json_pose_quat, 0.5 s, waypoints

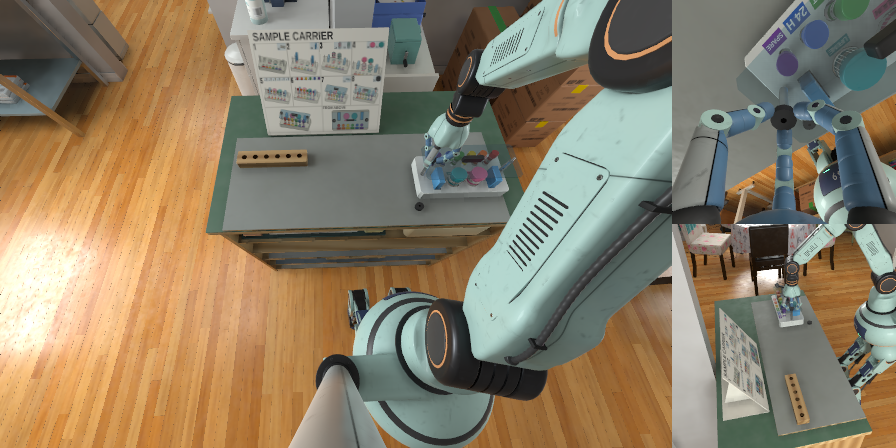R 434 -94 948, 0 0 -100, -95 -30 0, 23, tips 0 -20 146, 17 10 146, -16 10 146. Base. Camera 29 207 1493, 36 -2 -93, -4 -100 0
{"arm": {"position": [0.434, -0.094, 0.948], "rotation": [0.002, 0.807, -0.590, -0.001], "gripper": 0.023, "thumb": [0.000, -0.020, 0.146], "index": [0.017, 0.010, 0.146], "middle": [-0.016, 0.010, 0.146]}, "base": [0.000, 0.000, 0.000]}

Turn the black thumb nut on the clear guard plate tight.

{"arm": {"rotation": [0.002, 0.722, -0.692, -0.002], "gripper": 0.031, "thumb": [0.000, -0.023, 0.146], "index": [0.022, 0.013, 0.147], "middle": [-0.019, 0.012, 0.146]}}
